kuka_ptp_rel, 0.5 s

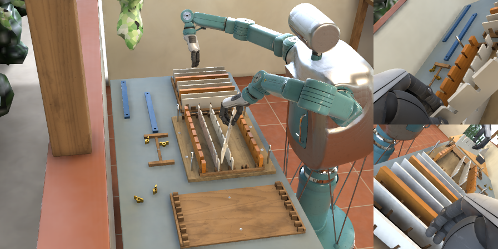R joints 97 66 -75 42 116 -108 -108, 481 -542 894, 0 0 -100, 0 100 0, 19, tips 15 30 124, 23 63 125, 6 64 126. L joints 147 37 -119 132 77 -52 77, 458 84 962, -1 -2 -100, -91 41 0, 0, tips 15 -40 124, 23 -55 125, 6 -55 125. Torso joints 187. Base. Camera 885 1473 1933, -15 -81 -56, -99 17 2

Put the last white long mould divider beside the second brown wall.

R: PTP_REL {A1 -0.14, A2 -0.19, A3 -0.06, A4 -0.23, A5 -0.02, A6 0.09, A7 -0.11}
L: PTP_REL {A1 -0.30, A2 -20.69, A3 5.41, A4 -2.05, A5 1.53, A6 -13.22, A7 33.99}
L: SET_thumb({thumb_x -1.2, thumb_y -0.2, thumb_z 0.5})
SET_torso({t1 1.0})
